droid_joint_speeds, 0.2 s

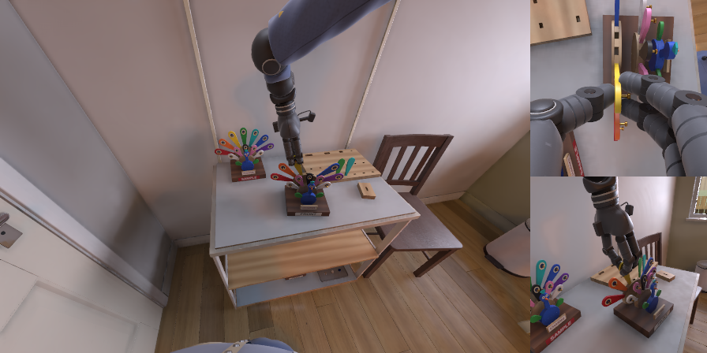R joints 137 5 -129 107 -63 37 -6, 683 -19 957, 0 -26 -96, -100 -9 2, 0, tips 0 -13 176, 15 9 178, -15 11 177. Torso joints 512. Base. Camera 139 10 1335, 74 12 -66, 15 -99 0

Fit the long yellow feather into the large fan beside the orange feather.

[-0.01, 0.00, 0.00, 0.01, 0.00, -0.01, 0.01, 1.00, 0.000, 0.000, 0.000, 0.000, 0.008, 0.005, 0.000, 0.000, 0.000, 0.000, 0.000, 0.000, 0.00]
